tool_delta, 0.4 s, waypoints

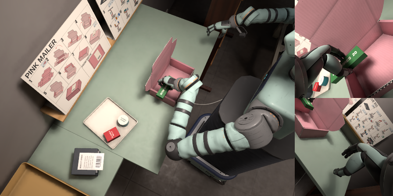R 374 1030 828, -17 98 3, -97 -17 19, 49, tips 13 8 104, 18 70 106, 3 70 105. L 108 1074 537, -12 99 7, 84 14 -52, 34, tips 12 -16 104, 18 -63 105, 3 -63 105. Base. Camera 1178, 1 92 40, 100 -1 0

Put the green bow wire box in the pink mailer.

R499500500500500500501t500500500i500500500m501500501 L575497501500500498485t501480495i499513497m500508498 B500500500
